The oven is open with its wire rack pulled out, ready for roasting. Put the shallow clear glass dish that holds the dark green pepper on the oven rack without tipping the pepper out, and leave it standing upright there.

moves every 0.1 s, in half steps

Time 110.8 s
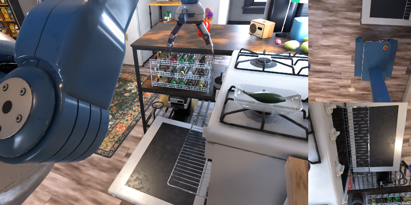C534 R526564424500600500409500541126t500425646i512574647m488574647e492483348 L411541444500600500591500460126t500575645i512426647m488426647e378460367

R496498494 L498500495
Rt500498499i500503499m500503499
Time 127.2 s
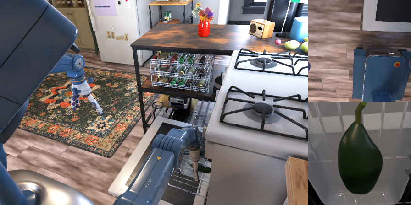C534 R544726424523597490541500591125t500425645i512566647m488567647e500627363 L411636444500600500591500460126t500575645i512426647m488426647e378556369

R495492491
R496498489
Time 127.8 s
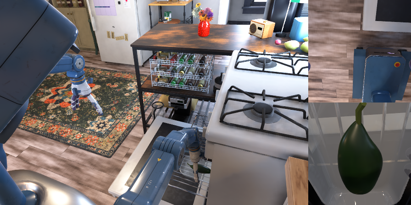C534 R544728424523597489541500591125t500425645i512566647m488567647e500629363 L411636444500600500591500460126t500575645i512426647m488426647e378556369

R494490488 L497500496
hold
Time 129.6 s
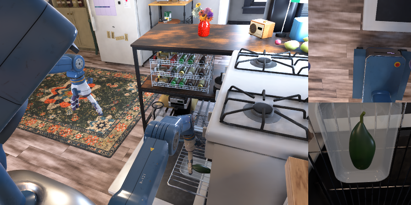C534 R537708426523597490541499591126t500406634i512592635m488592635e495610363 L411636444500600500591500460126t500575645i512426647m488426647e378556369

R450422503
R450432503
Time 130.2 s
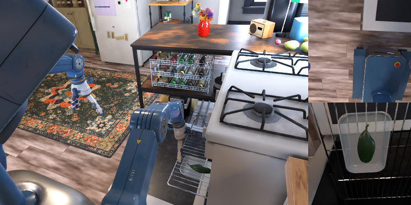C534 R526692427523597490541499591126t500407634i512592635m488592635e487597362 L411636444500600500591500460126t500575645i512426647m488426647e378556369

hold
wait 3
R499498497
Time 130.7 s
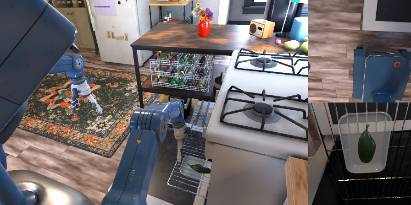C534 R526692427523597490541500591126t500407634i512592635m488592635e487597362 L411636444500600500591500460126t500575645i512426647m488426647e378556369

hold
hold
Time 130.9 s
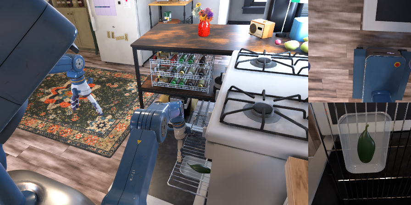C534 R526692428523597490541500591126t500407634i512592635m488592635e487598362 L411636444500600500591500460126t500575645i512426647m488426647e378556369

hold
hold
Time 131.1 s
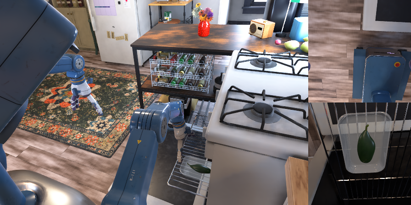C534 R526692428523597490541500591126t500407634i512592635m488592635e487598362 L411636444500600500591500460126t500575645i512426647m488426647e378556369

hold
hold
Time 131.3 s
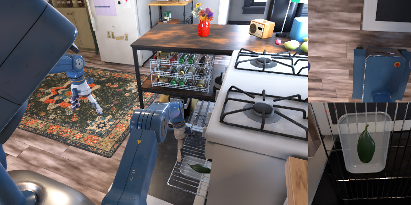C534 R526692428523597490541500591126t500407634i512592635m488592635e487598362 L411636444500600500591500460126t500575645i512426647m488426647e378556369

hold
hold
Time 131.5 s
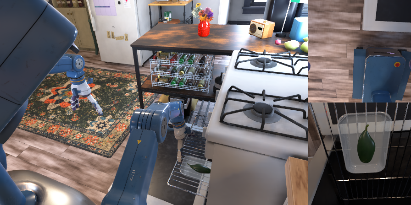C534 R526692428523597490541500591126t500407634i512592635m488592635e487598362 L411636444500600500591500460126t500575645i512426647m488426647e378556369

done
